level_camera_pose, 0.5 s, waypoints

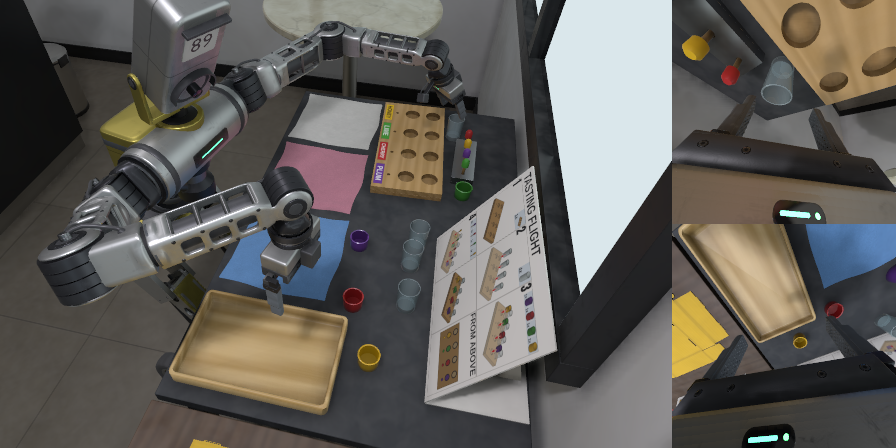R -62 670 488, 0 100 0, 43 0 90, 110. L 354 781 1201, 43 88 20, -47 2 88, 75. Base. Camera 1665, 1 73 68, 100 -1 0
R484668372500600500543500590110 L588695550543588520453502588075 B500500500

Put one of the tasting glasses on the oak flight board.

L589696546534591525442500581072
